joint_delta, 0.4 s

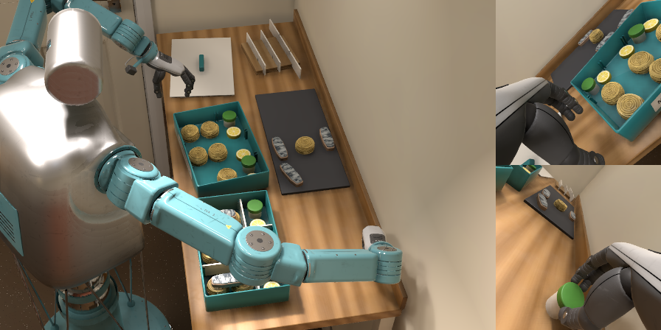R joints 69 78 -73 48 146 -68 -90, 476 -586 51, 19 15 -97, 72 65 24, 36, tips 15 22 124, 21 73 125, 4 73 125. L joints 118 52 -113 128 66 -51 52, 458 140 118, 0 0 -100, -83 56 0, 63, tips 15 -8 125, 21 -86 125, 4 -86 125. Torso joints 275. Base. Camera -418 -1138 1386, 47 52 -71, 74 -67 0

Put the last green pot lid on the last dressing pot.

R525493491516445508543485t500504499i500496499m500499499 L500500500500500500500501t500500500i500500500m500500500
